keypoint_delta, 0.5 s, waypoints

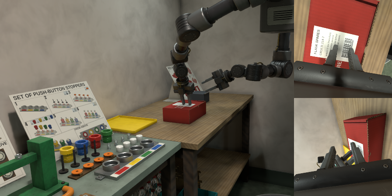R 328 243 1587, -77 43 48, 36 90 -23, 40. L 211 326 1553, 18 94 29, 85 0 -53, 28. Base. Camera 1160, -1 18 98, 100 5 0

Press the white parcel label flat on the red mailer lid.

R500500500500500500500500500 L496467489509499494491499505
